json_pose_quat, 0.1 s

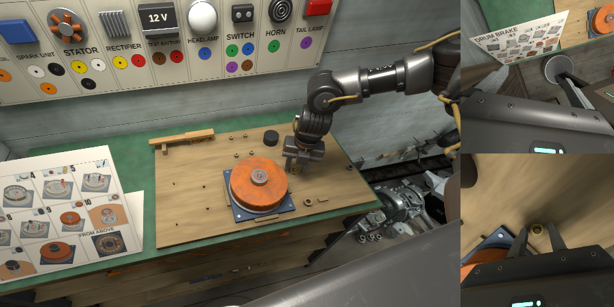R 463 -358 38, 0 1 -100, -51 -86 -1, 41. L 373 342 496, 16 -15 -97, -55 -84 4, 110. Base. Head -18 50. Camera 123 -24 631, 61 -20 -77, -31 -95 0
{"right": {"position": [0.463, -0.358, 0.038], "rotation": [0.003, -0.965, 0.262, 0.002], "gripper": 0.041}, "left": {"position": [0.373, 0.342, 0.496], "rotation": [0.050, 0.953, -0.283, 0.101], "gripper": 0.110}, "base": [0.000, 0.000, 0.000], "head": [-0.317, 0.879]}

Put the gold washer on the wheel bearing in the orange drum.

{"right": {"gripper": 0.001}, "left": {"position": [0.372, 0.342, 0.496]}}
